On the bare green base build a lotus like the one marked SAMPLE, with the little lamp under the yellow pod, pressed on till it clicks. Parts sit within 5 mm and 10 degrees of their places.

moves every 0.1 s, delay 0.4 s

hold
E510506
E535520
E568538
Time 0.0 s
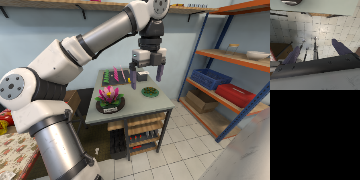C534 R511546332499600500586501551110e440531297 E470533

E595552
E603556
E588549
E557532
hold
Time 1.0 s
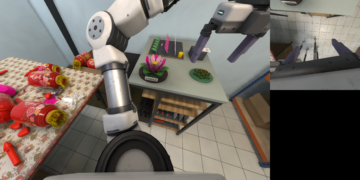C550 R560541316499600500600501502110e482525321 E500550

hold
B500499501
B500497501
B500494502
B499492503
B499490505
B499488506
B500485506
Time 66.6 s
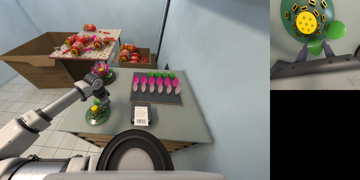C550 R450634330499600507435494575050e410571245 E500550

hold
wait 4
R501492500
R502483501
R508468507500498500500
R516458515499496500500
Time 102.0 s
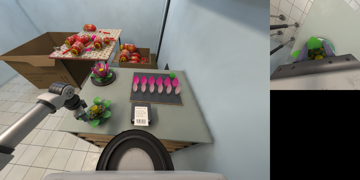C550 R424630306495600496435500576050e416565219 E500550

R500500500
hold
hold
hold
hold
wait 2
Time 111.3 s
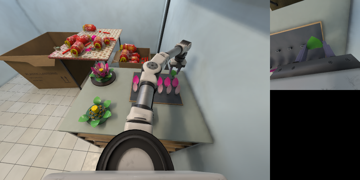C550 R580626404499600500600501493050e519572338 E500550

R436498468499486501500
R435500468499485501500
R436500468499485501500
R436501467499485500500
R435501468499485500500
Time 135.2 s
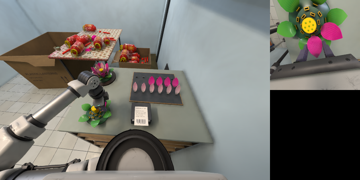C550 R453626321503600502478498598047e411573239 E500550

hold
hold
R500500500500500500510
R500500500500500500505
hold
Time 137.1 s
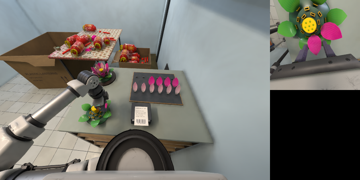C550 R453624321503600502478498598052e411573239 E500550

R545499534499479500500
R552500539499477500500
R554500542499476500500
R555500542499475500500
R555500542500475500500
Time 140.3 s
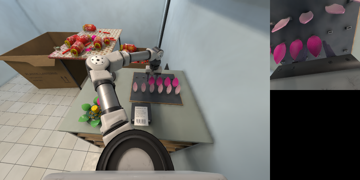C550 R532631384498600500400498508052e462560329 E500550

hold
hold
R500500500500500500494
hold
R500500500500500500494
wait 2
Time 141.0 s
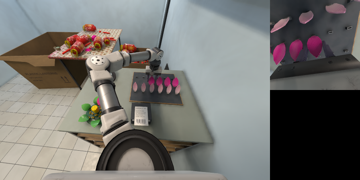C550 R532631384499600500400499508048e462560329 E500550

hold
R500493500
R499482499
R498465498500502500500
R494452494500505500500
R484448486500512500500
R473454475499520500500
R461471464499530499500
R453487457499537499500
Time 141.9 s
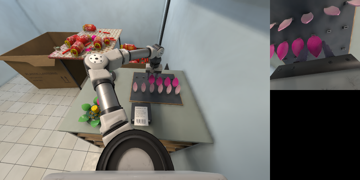C550 R531624384499600500400499509047e462556328 E500550

R448498453499540499500e446511458
R448500452499541500500e449516455
R447501452499541500500e452519451
R447501452499542500500e457519447
R447502452498542499500e460521442
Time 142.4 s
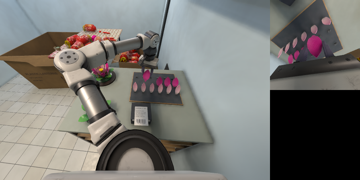C550 R517605370500600500412500548047e445548315 E500550

R447502452498541499500
R447501453499541499500e471514431
R448501452500541499500e478507424
R448501452500542499500e486500419
R448502453499541499500e494497418
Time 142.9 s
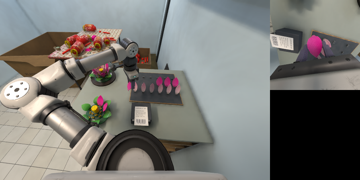C550 R490605346500600499466501594047e421557288 E500550

R451503456499539499500e500502424
R456507459500535499500e506505431
R465518468500528499500e507512447
R475530478500520499500
R486538488500511500500
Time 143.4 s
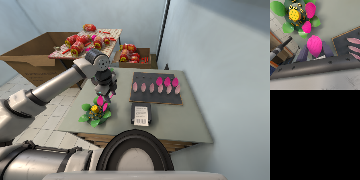C550 R464606321501600498537501593047e412561249 E500550

R493538495500505500500
R498528498
R500515500
R500506500
hold
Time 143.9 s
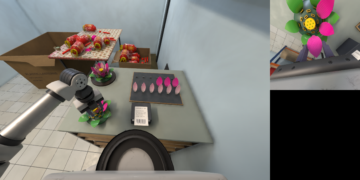C550 R448616306502600497573500569047e414569225 E500550

hold
hold
R501500500
R502501500
hold
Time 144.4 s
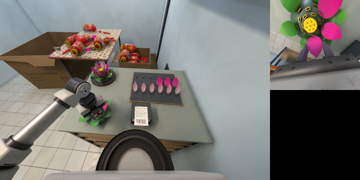C550 R447625306502600497574501568047e414574224 E500550

R501502500
R500503500
R500503500
R500504500
R500504500
R500505500
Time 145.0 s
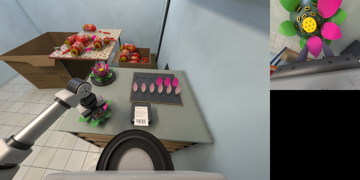C550 R448625306502600497574501568047e414574224 E500550

R500505500
R500504500
R500502500
R500501500
hold
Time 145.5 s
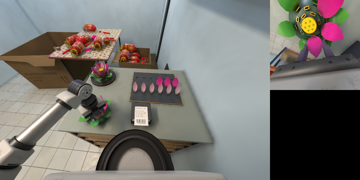C550 R448627306502600497574501568047e414575224 E500550

hold
R500500500500500500510
R500500500500500500505
hold
hold
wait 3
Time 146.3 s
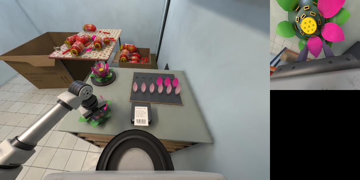C550 R448628306502600497574501568047e414575224 E500550

hold
R500493500
R500484500
R501473500
R503468502500501500500
R510475508500503500500
R520487515500505500500
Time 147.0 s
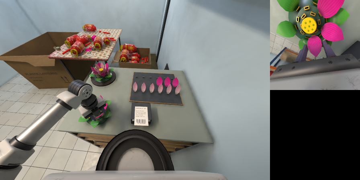C550 R448626306502600497574501568052e414575224 E500550

R533496525500508500500
R544499533500510500500
R551500538500512500500
R553500539501512500500
R554500540501512499500
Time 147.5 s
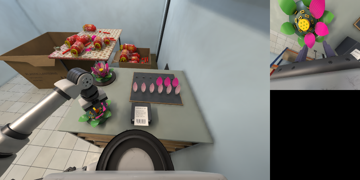C550 R454615310502600497577501564052e413568230 E500550

R554500540501513499500
R554500541501513500500
R554500541502513500500
R554500541502513499500
R554500541501513499500
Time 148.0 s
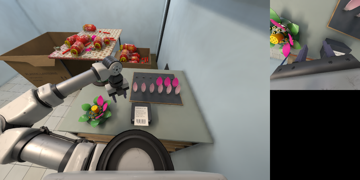C550 R480615330501600497589500547052e413563266 E500550

R554499541501512500500
R554499541502512500500
R553500541502513500500
R553500541501513500500
R553501541501513500500
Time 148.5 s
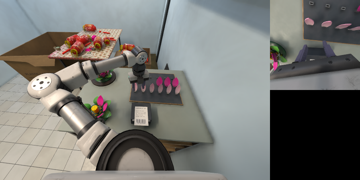C550 R507615352501600498597500525052e428561302 E500550

R551502540502512499500
R544509535502510499500
R535515528501508500500
R521517519501506500500
R510513510
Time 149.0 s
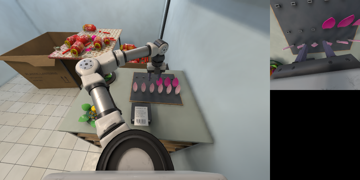C550 R535615372500600499600500503052e454561326 E500550

R502507504
hold
R500501501
hold
R499501500
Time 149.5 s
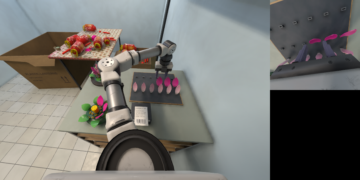C550 R548621383500600500600500492052e471565334 E500550

R499505501500500501500
R499512501
R500520501
R499524501
R499519500
R500511500
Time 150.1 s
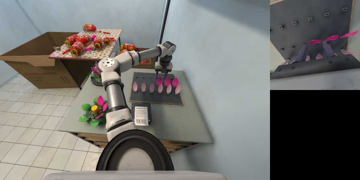C550 R548623383499600500600501492052e472566335 E500550

hold
R500502500
hold
R500500500500500500494
hold
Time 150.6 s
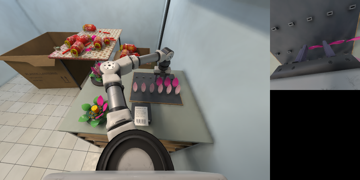C550 R547632383499600500600501492052e471570335 E500550

hold
R500500500500500500494
hold
R500500500500500500494
hold
hold
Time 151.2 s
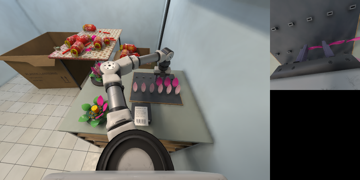C550 R548632383499600500600501492047e472570335 E500550

R500493500
R499484499
R497468497500498500500
R492455494500494500500
R481449487500486500500
R469452479499478500500
R456467470498470500500
R448484465498463500500
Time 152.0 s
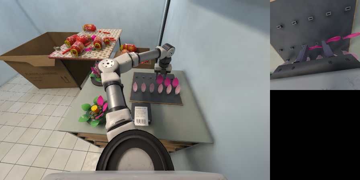C550 R547625383499600500600501493047e471567334 E500550

R444496462498460500500
R444500461498460501500
R444501461498460501500
R444501461498459501500
R443501462497459501500
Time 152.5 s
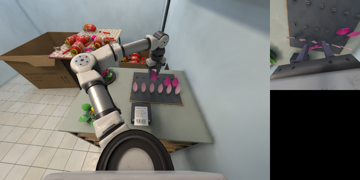C550 R527606369500600500591500542047e454555324 E500550

R443501462498460501500
R444501462498460501500
R444501462498459501500
R444500462498459501500
R443501462498460501500
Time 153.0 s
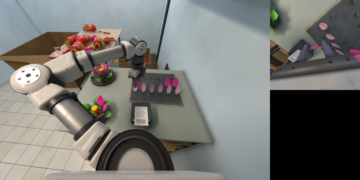C550 R499606349499600498542503591047e430550299 E500550

R444501462498460502500
R444500462498460502500
R444500463499460502500e498510434
R445501463499461502500e501514437
R447504465498463503500e507507445
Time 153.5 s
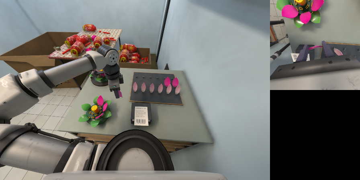C550 R470606329500600495472504596047e417547263 E500550

R452508467498465503500e511502450
R461519474499472502500e509506463
R471530481499480501500
R483537490499488501500
R492536496500494501500
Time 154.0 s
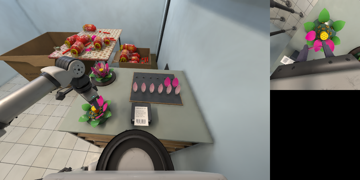C550 R443607310500600494417504556047e417550230 E500550

R497525499
R499513499
R500505500
hold
hold
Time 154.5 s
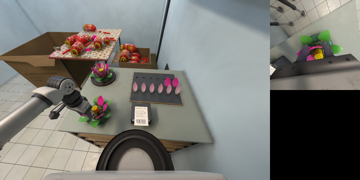C550 R432622303501600493405503532047e419555218 E500550

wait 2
R500501499
R500503499
R500504499
R500503500
R500503500
R500503500
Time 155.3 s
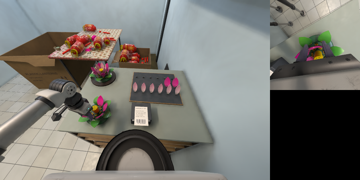C550 R432625303500600493405503532047e418557218 E500550

R500504500
R500505500
R500506500
R500504500
R500502500
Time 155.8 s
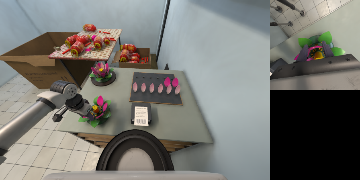C550 R432626303500600493405503532047e418558218 E500550

hold
hold
hold
R500500500500500500510
R500500500500500500505
hold
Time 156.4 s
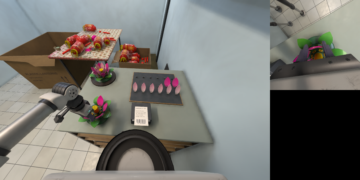C550 R432629303500600493405503532047e418559218 E500550

hold
hold
hold
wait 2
R500493500
R500485500
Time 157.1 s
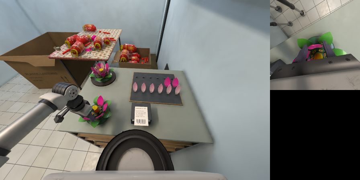C550 R432629303500600493405503532052e418559218 E500550

R501473501500501500500
R504468502500503500500
R514474508500509499500
R526486515500516499500
R540496523500525499500
R550499528501531498500
R555500532501534497500
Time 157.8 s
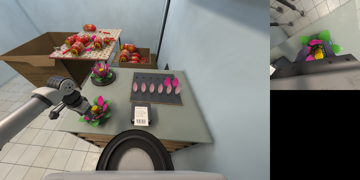C550 R433619303500600493406502534052e419554218 E500550

R557500533501535497500
R557500534501536498500
R557500533502536498500
R557500533502536498500
R557500533501536498500
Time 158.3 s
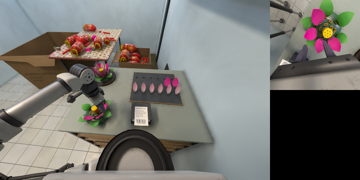C550 R453615315500600494430504571052e414553237 E500550

R557500534501536498500
R557500534501536498500
R557500534502536498500
R557500534502536498500
R557500533502536498500
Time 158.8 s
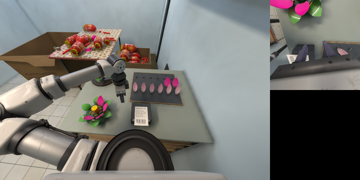C550 R479615331500600495480504598052e417555274 E500550

R557500534502536499500
R557500534502536499500
R557499534502536499500
R556499534502535499500
R556500535502535499500
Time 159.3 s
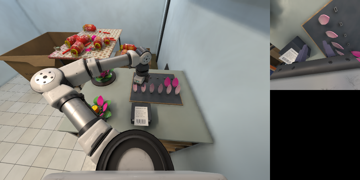C550 R512615351500600497549503587052e433558307 E500550

R556501535502535499500
R554502533502534499500
R546508529502530499500
R535515523502523500500
R521517515502514500500
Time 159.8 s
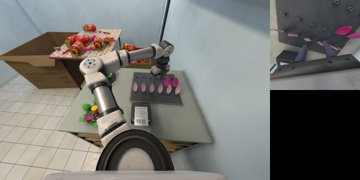C550 R541615368500600498591501540052e460561329 E500550

R511513509501507500500
hold
hold
R499500500501500499500
hold
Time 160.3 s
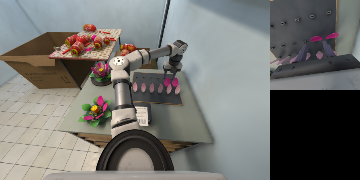C550 R562621381499600500600501494052e483566338 E500550

hold
R500506501500500501500
R500512502
R500519501499499501500
R500522501
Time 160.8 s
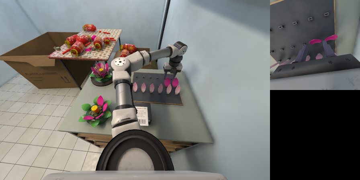C550 R563622382500600500600500492052e484567338 E500550

R500519500500500500500
R500512500
hold
hold
R500500500500500500494
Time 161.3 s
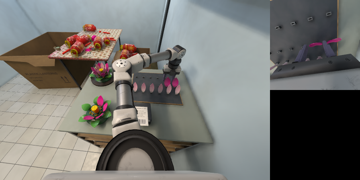C550 R563629382499600500600501493052e485570338 E500550

hold
hold
R500500500500500500494
hold
R500500500500500500494
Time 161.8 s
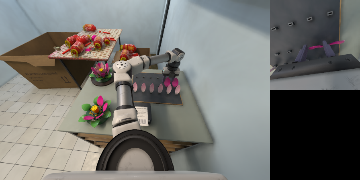C550 R563632382499600500600501492052e485572339 E500550

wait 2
R500492500
R500482500
R498465499500499500500
R493454496500497500500
R481449491500493500500
R468454485499489501500
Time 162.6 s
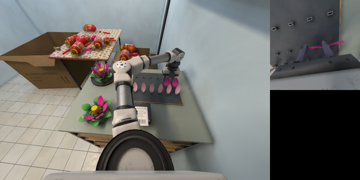C550 R563632382499600500600501492047e485571338 E500550

R453470478499483501500
R443487473499479501500
R437498471498477501500
R436500470498477502500
R436501470498476502500
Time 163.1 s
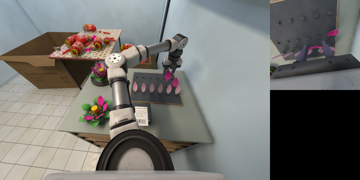C550 R556610379499600500600501502047e478560335 E500550

R436501470499476501500
R435501470499476501500
R435501470499476502500
R436501470499476502500
R436501471499476502500
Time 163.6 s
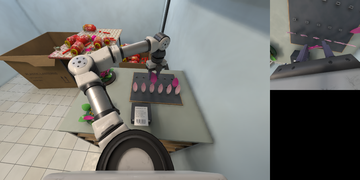C550 R526606364497600499592503540047e449556321 E500550

R436501471499477501500
R436501471499477501500
R436500470500476502500
R436500471500476502500
R437500471500477502500
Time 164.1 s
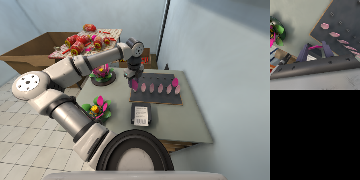C550 R493606349496600498567504574047e425555294 E500550

R437500471500477502500
R437500471500476502500
R437501472500477502500
R441502473500478502500
R447506476500481503500
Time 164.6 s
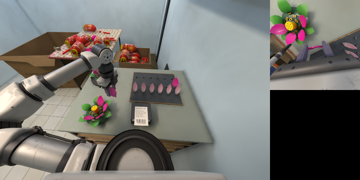C550 R461606333496600496532505595047e413557261 E500550

R458517481500485502500
R471529487500489502500
R484537493500494501500
R493537498
R498527500
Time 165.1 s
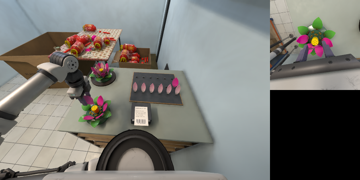C550 R430607318494600495493505600047e413559234 E500550

R500515500
hold
R500501500500499500500
hold
R500500500500500500500
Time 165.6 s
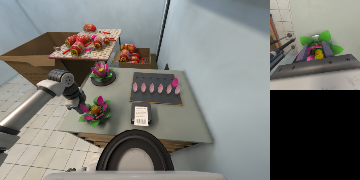C550 R422623315494600494482505598047e413567229 E500550

hold
R500502500
R500503501
R500504501
R500503500
R500503500
